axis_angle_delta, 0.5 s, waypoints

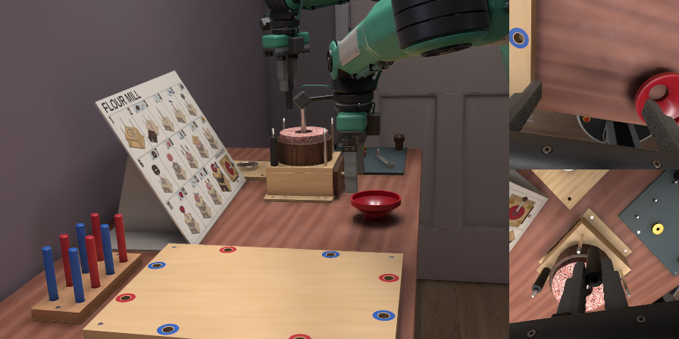R 622 -144 1034, -1 0 -100, -58 -81 0, 17. L 428 249 925, 0 0 -100, -1 -100 0, 110. Base. Camera 317 1379 1253, 24 -93 -26, -97 -24 -6

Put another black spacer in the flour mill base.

right position: 1.0 2.3 0.0; rotation: 0.43 -0.90 0.11 0.4; gripper: 0.0
left position: 0.0 -0.1 0.0
base: 0.0 0.0 0.0
